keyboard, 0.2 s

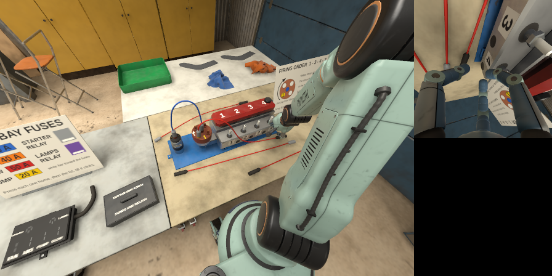R 382 579 480, 21 86 46, -13 -44 89, 26, tips 0 -36 147, 12 7 146, -11 7 146. Base. Head -20 55. Camera 697, 0 82 57, 100 0 0

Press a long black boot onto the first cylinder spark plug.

> d20 f15 w2 k6 q4 l3
